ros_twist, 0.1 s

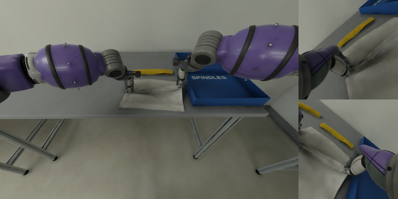R 598 -143 927, -1 0 -100, 100 3 -1, 0, tips 14 36 126, 21 50 125, 4 52 126, -12 47 122. L 615 97 876, 0 0 -100, -100 7 0, 0, tips 15 -36 126, 21 -50 126, 4 -51 125, -12 -47 122. Base. Head 0 46. Camera 187 0 1240, 70 0 -72, 0 -100 0

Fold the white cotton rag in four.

right_twist: {linear: {x: -0.002, y: 0.000, z: 0.011}, angular: {x: 0.00, y: 0.00, z: 0.00}}
right_gripper: {position: 0.000}
right_thumb: {thumb_x: 0.000, thumb_y: 0.000, thumb_z: 0.000}
right_index: {index_x: 0.000, index_y: 0.000, index_z: 0.000}
right_middle: {middle_x: 0.000, middle_y: 0.000, middle_z: 0.000}
right_ring: {ring_x: 0.000, ring_y: 0.000, ring_z: 0.000}
left_twist: {linear: {x: -0.009, y: 0.005, z: 0.051}, angular: {x: 0.00, y: 0.00, z: 0.00}}
left_gripper: {position: 0.000}
left_thumb: {thumb_x: 0.000, thumb_y: 0.000, thumb_z: 0.000}
left_index: {index_x: 0.000, index_y: 0.000, index_z: 0.000}
left_middle: {middle_x: 0.000, middle_y: 0.000, middle_z: 0.000}
left_ring: {ring_x: 0.000, ring_y: 0.000, ring_z: 0.000}
cmd_vel: {linear: {x: 0.000, y: 0.000}, angular: {z: 0.00}}
head: {pan: 0.00, tilt: 0.00}
